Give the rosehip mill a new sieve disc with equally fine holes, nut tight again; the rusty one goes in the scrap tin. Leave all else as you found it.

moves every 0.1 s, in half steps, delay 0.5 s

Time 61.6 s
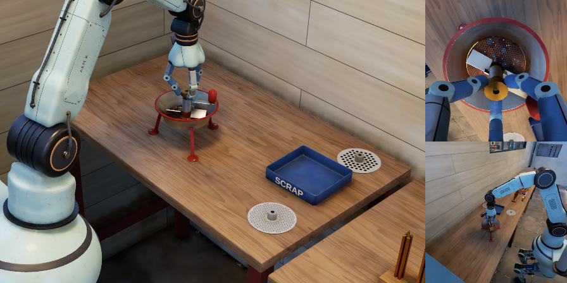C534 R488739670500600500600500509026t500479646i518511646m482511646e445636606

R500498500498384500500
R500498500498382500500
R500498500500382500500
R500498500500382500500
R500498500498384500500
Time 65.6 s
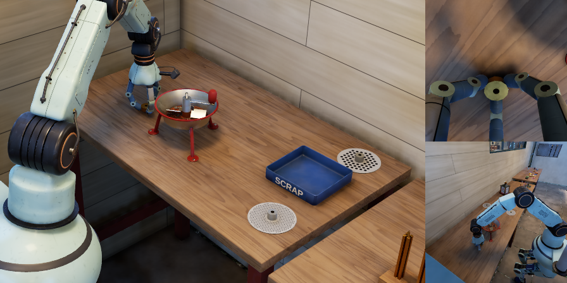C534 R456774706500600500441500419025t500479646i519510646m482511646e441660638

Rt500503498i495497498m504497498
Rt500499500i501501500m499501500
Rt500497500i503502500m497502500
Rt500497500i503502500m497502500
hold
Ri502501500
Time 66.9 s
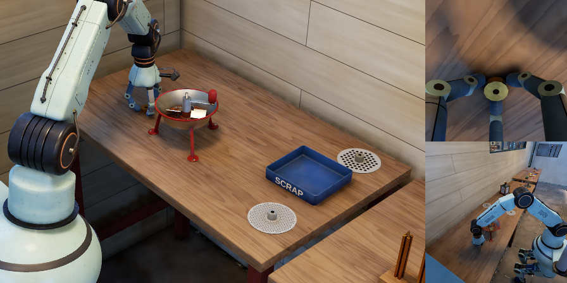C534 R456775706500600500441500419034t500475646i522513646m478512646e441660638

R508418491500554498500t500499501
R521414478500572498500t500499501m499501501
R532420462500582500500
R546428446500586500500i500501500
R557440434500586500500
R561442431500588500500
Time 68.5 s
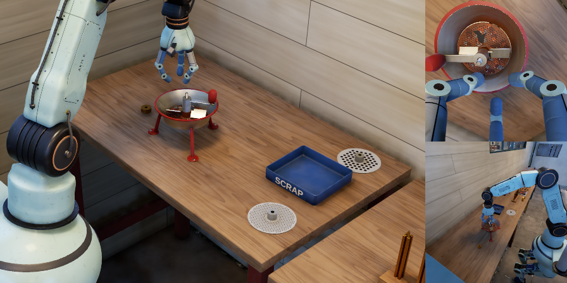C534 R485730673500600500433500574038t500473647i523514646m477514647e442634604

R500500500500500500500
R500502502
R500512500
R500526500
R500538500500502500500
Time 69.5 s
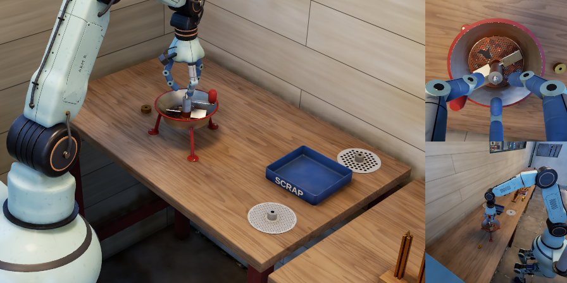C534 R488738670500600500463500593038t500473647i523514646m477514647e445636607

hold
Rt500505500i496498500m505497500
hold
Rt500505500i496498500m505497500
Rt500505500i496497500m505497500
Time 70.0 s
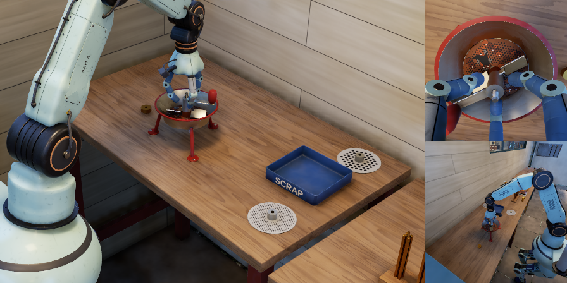C534 R488745670500600500463500593038t500473647i523514646m477514647e446638609

Rt500505500i496497500m505497500
Rt500505500m505497500
Rt500501500i496498500m505497499
Ri496498500m501499499
Rt500499499i496498500
Rt500508497i494497497m509495496
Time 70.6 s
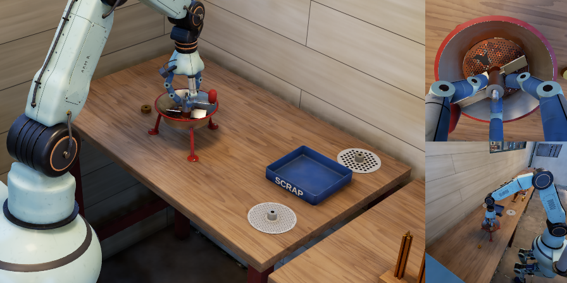C534 R488745670500600500463500593025t500480647i519511646m483510647e446638609

Rt500518492i483490489m521488488
Rt500522490i478487485m526485484
R500496500t500520490
R500478500m523485484
R500458500m522484484
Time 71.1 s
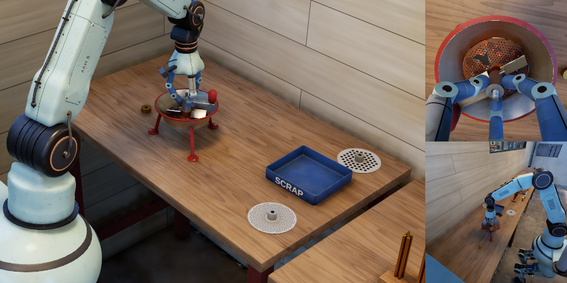C534 R488745670500600500463500593020t500480647i515509647m484509647e446638608

R498440500
R498432500
R498430500500498500500
R493432496500496500500
R466450487500494500500m521483485
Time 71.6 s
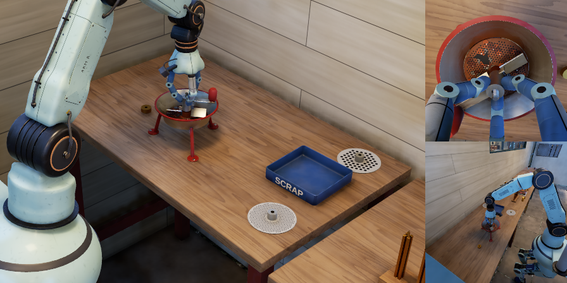C534 R488742670500600500463500593016t500483646i514508646m488509647e445637607

R435474476500490500500t500521489i479486485m523482483
R415500468500488500500t500523487i476485482m525481480
R407518464500490502500t500526485i473483480m528480477
R405528464500490502500t500527483i472483478m529479475
R405530464500490500500t500527484i473483479
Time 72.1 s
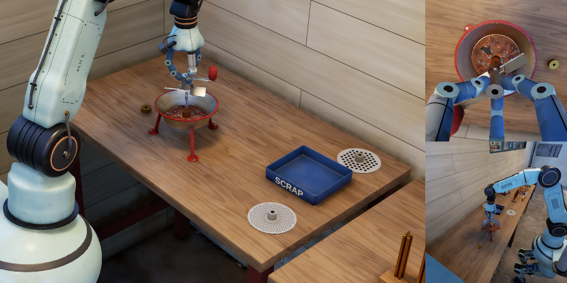C534 R486724670500600500462500592016t500483647i513508646m487509647e440632600

R411534465500490500500
R419542469500490502500
R447560479500490502500
R473578490500492502500
R490588498
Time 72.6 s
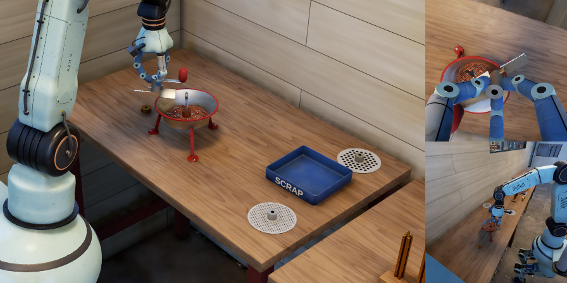C534 R462727661501600500453500588015t500483646i513508645m487509646e430626588

R498584500
R500568498
R500550498i474482479m528478476
R500528498
R500508500
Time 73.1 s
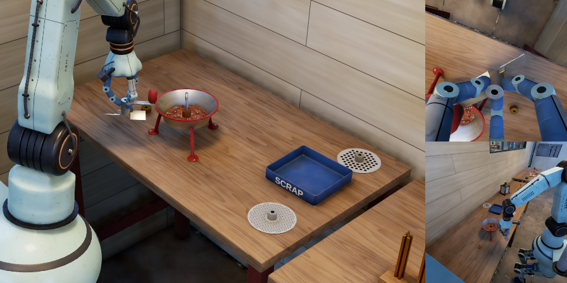C534 R447744655500600500446500584015t500483646i513508645m487509646e430627591

hold
hold
R511510508500504492500
R519522516499508485500
R522526521499510484500
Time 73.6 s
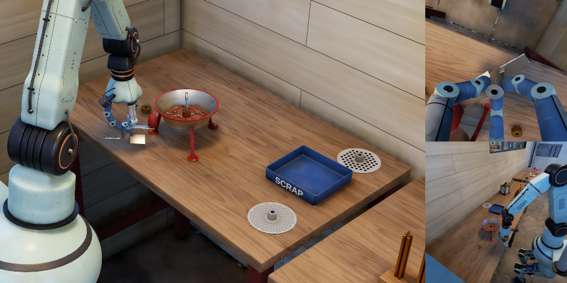C534 R447758655500600500446500584015t500483647i513508645m487508646e433630599

R523526519499508485500
R520520514500504492500
R516512511499502496500
R509504504
hold
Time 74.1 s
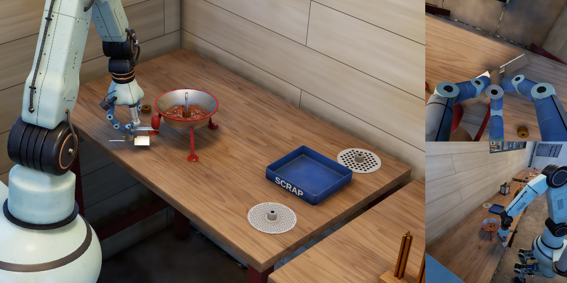C534 R451762657508600499450505587015t500483647i513508645m487508646e434632605

R502498500i475481480m528478476
hold
Rt500521488i480485486m523484483
Rt500508497i493495497m508493496
Rt500499500i501501500m499501500
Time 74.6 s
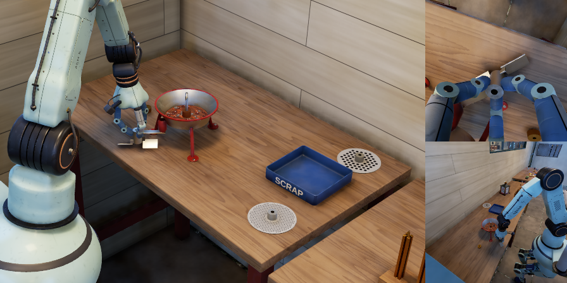C534 R454765660512599498452507588015t500483647i513508645m487508646e435634609

Rt500497500i502502500m497502500
Rt500496499i504502499m496502499
Rt500493499i507504500m492504499
R500500500t500495500i507504501m493503500
Rt500497500i504502501m495502500
R500498500
R498482500
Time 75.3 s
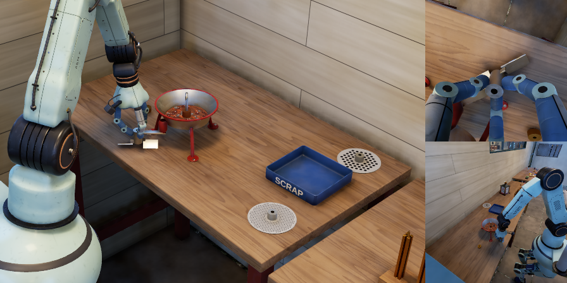C534 R454765660512599498452507588021t500480647i515510646m485510647e435634609

R496464499
R491444494
R486428489
R491420492500500502500
R504420501
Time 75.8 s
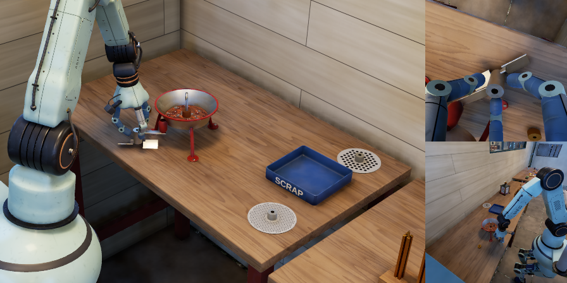C534 R454765660512599498452507588034t500475646i521513646m478512646e435634608

R532428511499500504500
R559440520501500506500
R576454526501502506500
R586464528501500506500
R590466529501500506500
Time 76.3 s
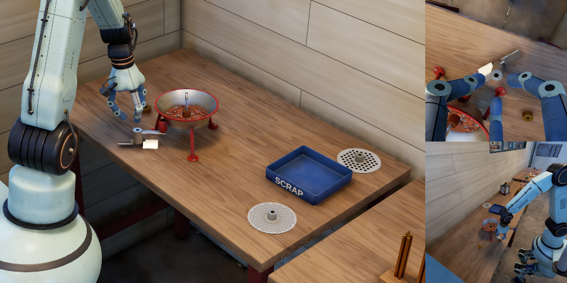C534 R452747658512599499452507587034t500475646i521513646m478512646e430627594

R590468529501500504500
R584482528499500504500
R572498525499500504500
R544522515501502504500
R516536503
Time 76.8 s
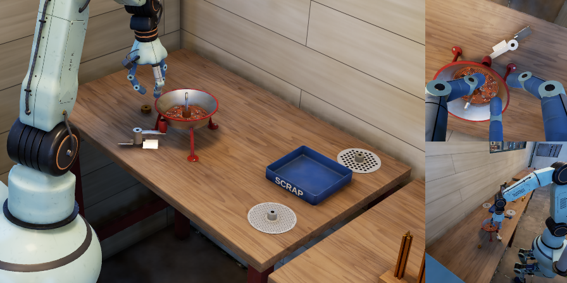C534 R473731665505600500452503588034t500475646i521513646m478512646e435629596

R500526500502500500500
hold
R498500500500500500500
hold
R500502500
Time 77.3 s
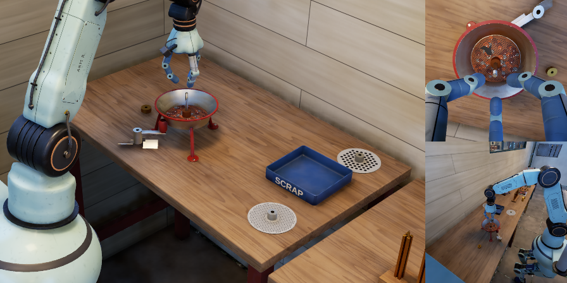C534 R488733670500600500452501588034t500475646i521513646m478512646e444635605

R500516500
R500532498
R502548498
R500558500
R500558500
R500558500
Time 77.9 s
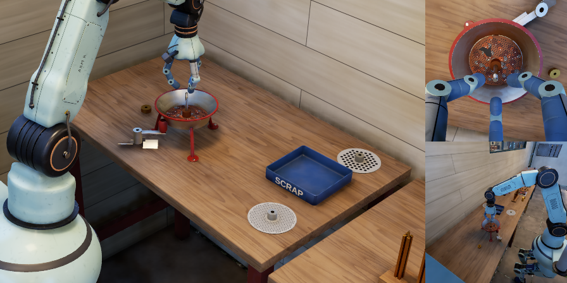C534 R487735670500600500452500588034t500475646i521513646m478512646e444635605

R500546500
R500532500
R500516500
hold
hold
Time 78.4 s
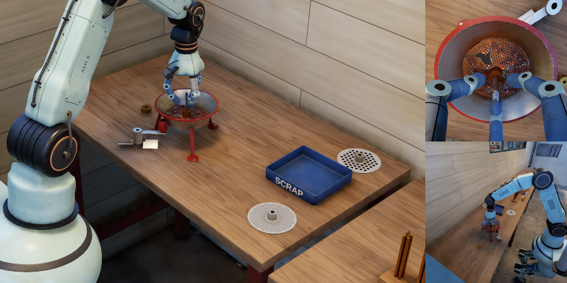C534 R488749670500600500452500588034t500475646i521513646m478512646e448639610

Rt500505500i497498500m504498500
hold
hold
Rt500505500i497498500m504498500
Rt500505500i497498500m504498500
hold
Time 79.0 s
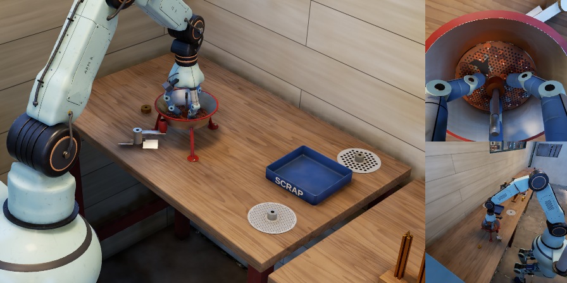C534 R488754670500600500452500588034t500475646i521513646m478512646e449641612

Rt500499500i497498500m504498500
Rt500501500i500499500m501499500
Rt500508497i492495496m508495496
Rt500515493i485492491m515491491
R500496498t500517491i481489488m519489488
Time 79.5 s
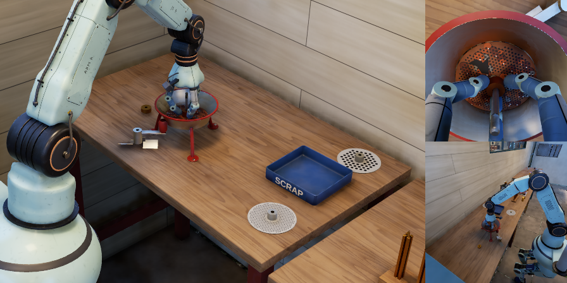C534 R488754670500600500452500588021t500482647i517510646m484509646e449641612

R500478500
R498458500i483490490
R498440500
R500430500
R500428500
R504430499
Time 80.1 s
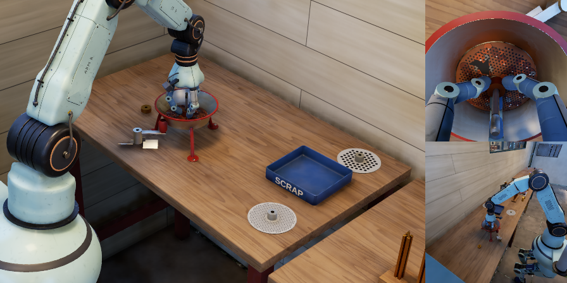C534 R488754670500600500452500588017t500484646i515509645m486509646e448640611

R525440487
R549456471
R570486459
R583514452
R591526447
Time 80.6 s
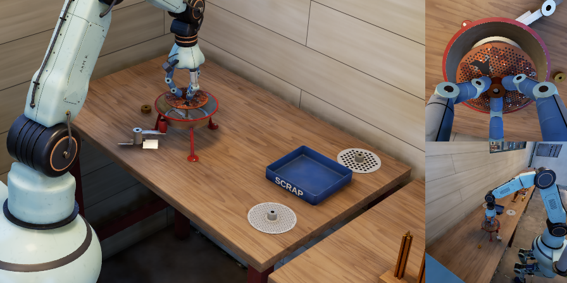C534 R488734670501600500452500588017t500484646i515509645m486509646e444635605

R593526446
R591526447498500500500
R591526447
R591526447i482491490m518488488
R591526447
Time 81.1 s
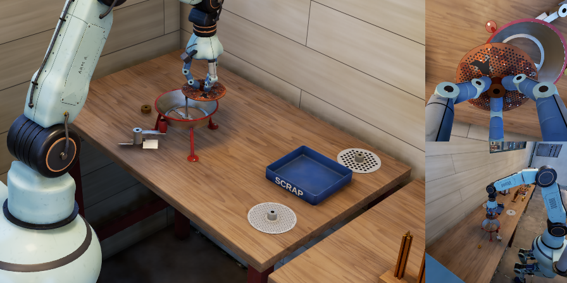C534 R505731661500600500452500588017t500484646i515509645m486509646e450637602

R591526445
R589526447
R589526447
R591526447
R591526447
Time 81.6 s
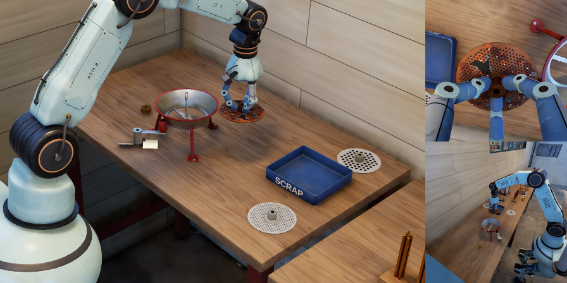C534 R532739645499600500452500588017t500484646i515509645m485509646e464645602

R590528449
R581536453
R567548461
R537552477
R511548494
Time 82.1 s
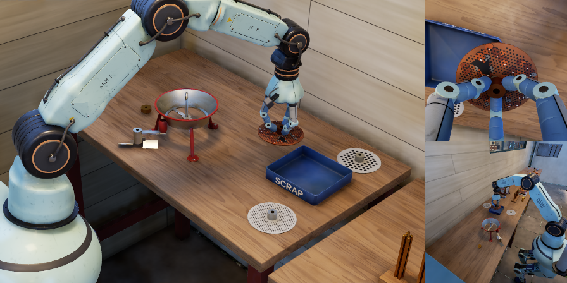C534 R557746630500600500452500588017t500484646i515509645m485508646e481658599

R500530500
R498510502
hold
hold
R494502519
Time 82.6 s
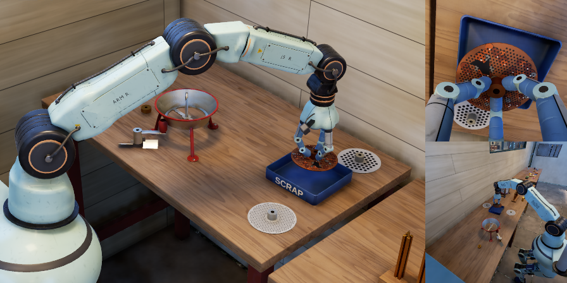C534 R572757622500600500452500588017t500484646i515509645m485508646e492673597

R488510536
R489532532
R494552517
R499550506t500514493i483490491m519488488
R500538502
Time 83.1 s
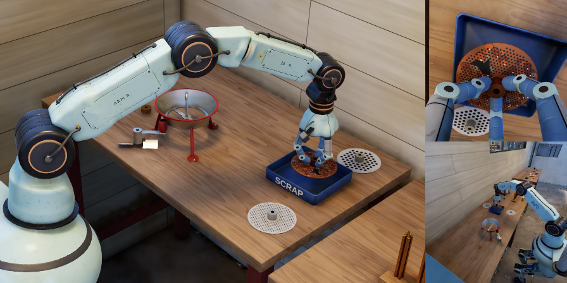C534 R571760622500600500452500588017t500484646i515509645m485508646e492673598

R500520500
hold
hold
hold
Rt500507497i491495496m510494495
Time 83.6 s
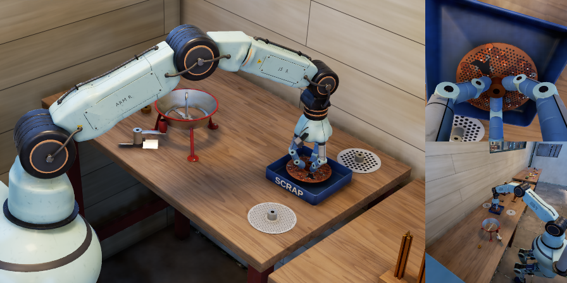C534 R570770628500600499452501588017t500484646i515509645m485508646e493678601

Rt500501500i499500500m501500500
Rt500498500i502501500m498501500
Rt500496500i503502500m497502500
Rt500493500i505503500m495503500
Rt500493500i506503500m494503500
Ri504502500m496502500
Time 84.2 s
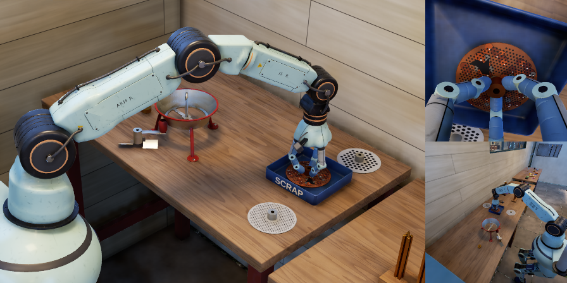C534 R570772628500600500452500588018t500484646i515509646m485509646e493678601

Rt500498500
hold
hold
R500488500
R500466500
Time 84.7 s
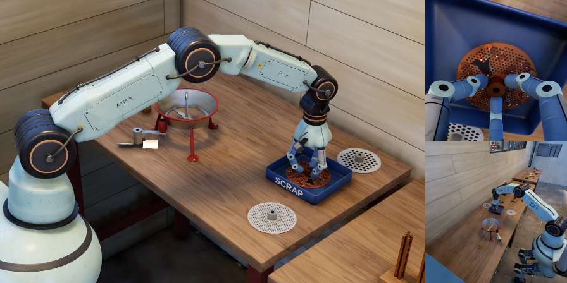C534 R570772628500600500452501588032t500476647i521512646m479512646e493678601

R493446486
R479436463
R464444437
R454468417
R448482406
R447486403
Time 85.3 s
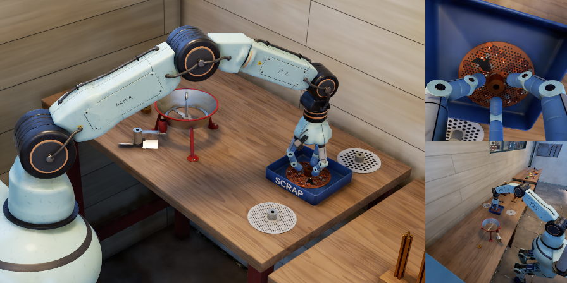C534 R569767628500600500452501588034t500475647i522513646m478513646e492674600

R448486406500500502500
R446488405
R448494407
R451504412
R464522435
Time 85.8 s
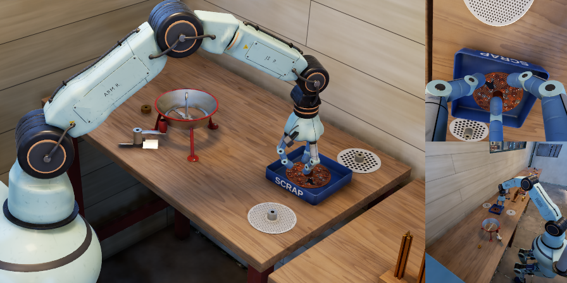C534 R557756605501600500452500588034t500475647i522513646m478513646e481654589

R484540470
R497540493
R502522500
R500504500
hold
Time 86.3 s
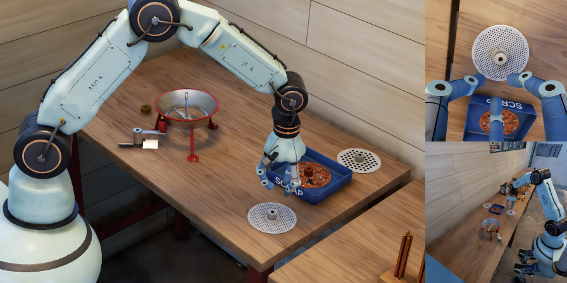C534 R545756583501600500452500588034t500475647i522513646m478513646e473644580

hold
R498514510
R494530517
R494538517
R498538512
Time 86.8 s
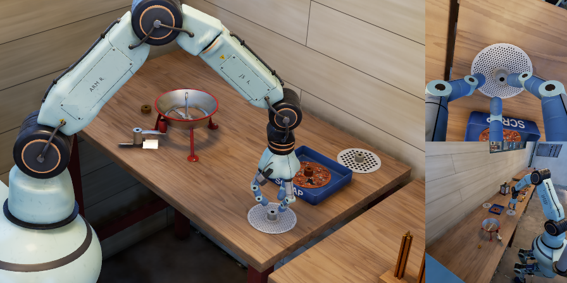C534 R544762581500600500452500588034t500475647i522513646m478513646e475646580

R499534506
R500528502
R500516500
hold
hold
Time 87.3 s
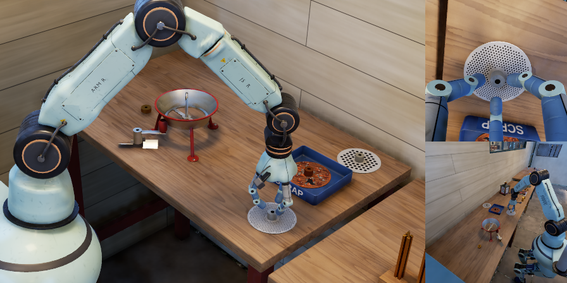C534 R543768584500600500452500588034t500475647i522513646m478513646e478649582

hold
Rt500505500i497498500m504498500
hold
Rt500505500
Rt500505500i497498500m504498500
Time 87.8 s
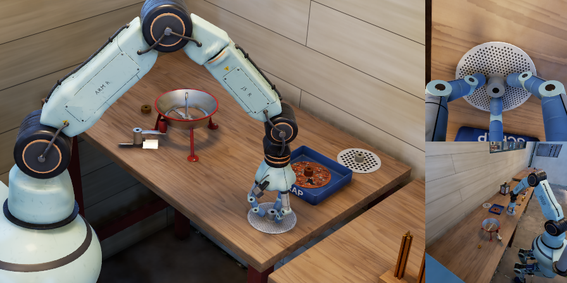C534 R543773584500600500452500588034t500475647i522513646m478513646e480651582

Rt500505500i497498500m504498500
Rt500505500i497498500m504498500
Rt500503500i497498500m504497500
Rt500501499i501500500m500499499
Rt500507497i493496497m508495496
Rt500513494i485492492m515491491
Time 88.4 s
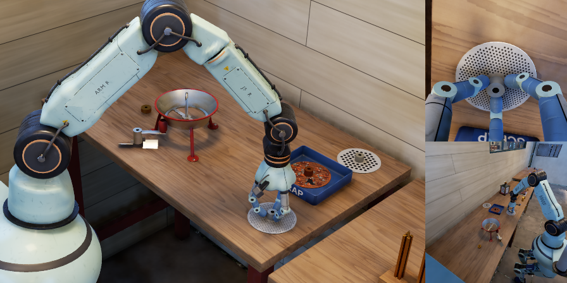C534 R543773584500600500452500588021t500483647i517510646m484510647e480651582

Rt500517491i480489488m520488487
hold
R500488500t500515492i482490489m520488488
R500468502
R491448512
R479434534
R464438556
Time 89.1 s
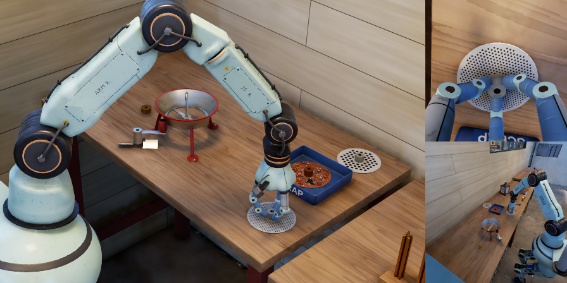C534 R543773584500600500452500588017t500485646i515509645m485509646e480651582

R454452572
R448460581
R448462581
R448462583
R448462585
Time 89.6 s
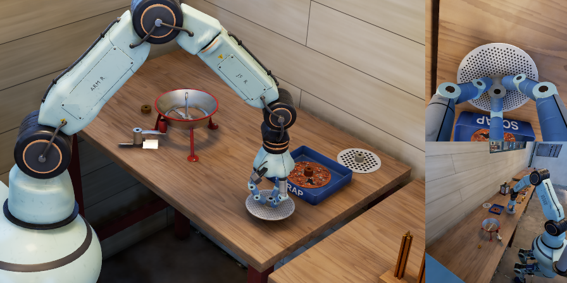C534 R539761589500600500452500588017t500486646i515509645m485509646e471643584

R448464583
R448464583
R448464581
R448462583
R448462583
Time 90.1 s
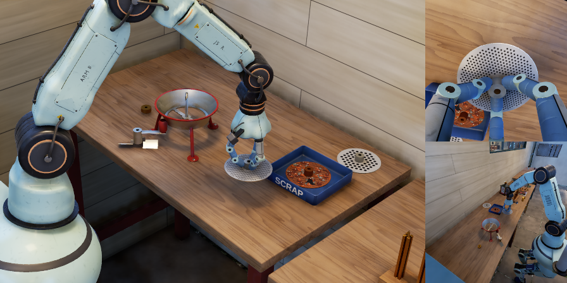C534 R525750611500600499452501588017t500486646i515509645m485509646e457636590

R448462583i482491490m520487488
R450464584
R450464584
R448464583502500500500
R446464583
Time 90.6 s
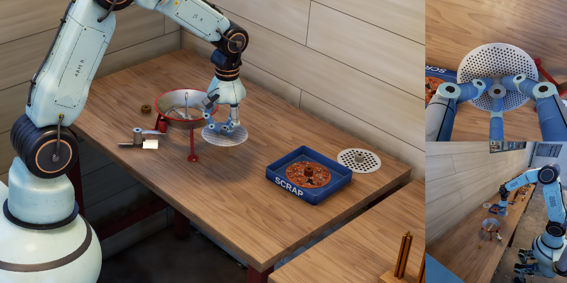C534 R509739636500600499452501588017t500486646i515509645m485509646e448632594

R449472579
R454486576
R466510554
R485532525
R497534505
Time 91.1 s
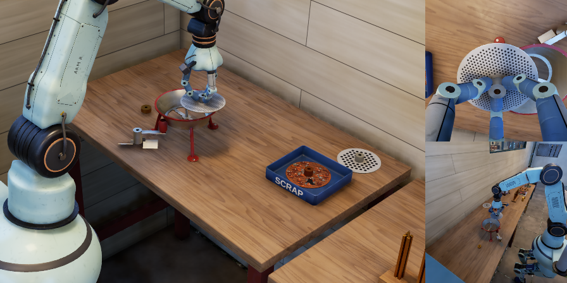C534 R496730656500600499452501588017t500486646i515509645m485509646e443632598

R500518498
hold
hold
hold
R502502500
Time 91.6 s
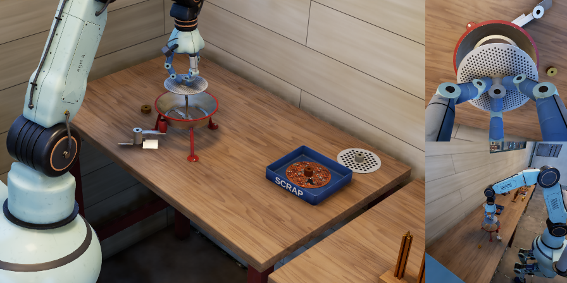C534 R487732670500600500452500588017t500486646i515509645m485509646e443635604

R502504498
R503506496
R502508498
R502510500
R500510500
